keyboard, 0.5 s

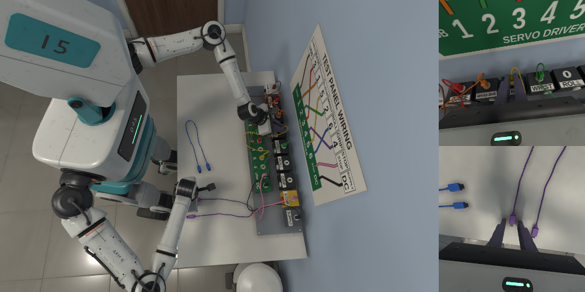R -106 1054 150, 0 100 0, 9 0 -100, 33. L 294 984 461, 71 71 5, 6 0 -100, 11. Base. Camera 1069, 1 93 36, 100 -1 0

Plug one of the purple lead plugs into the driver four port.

R> x33 L> z13
